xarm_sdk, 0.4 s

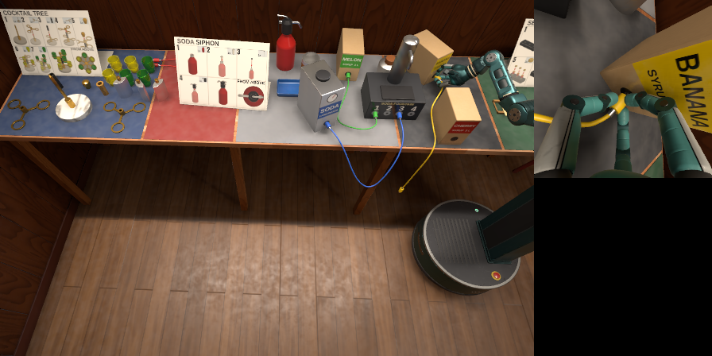R 353 -586 914, 38 -62 -69, -53 -76 39, 13, tips 0 -17 149, 10 6 149, -13 8 149. Base. Camera 1125 659 2069, 3 -49 -87, -100 -4 -1
arm.set_servo_cartesian([353.3, -586.1, 913.6, 150.6, -38.1, -15.8])
arm.set_gripper_position(73)
arm.move_thumb(0.0, -17.1, 148.9)
arm.move_index(9.9, 5.7, 149.0)
arm.move_middle(-13.3, 7.7, 148.6)
base.move(0.0, 0.0, 0.0)

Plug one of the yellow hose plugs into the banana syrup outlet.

arm.set_servo_cartesian([354.7, -587.5, 915.6, 149.0, -36.9, -14.6])
arm.set_gripper_position(0)
arm.move_thumb(-2.0, -1.0, 140.9)
arm.move_index(2.0, -3.2, 142.0)
arm.move_middle(2.7, -9.3, 136.6)
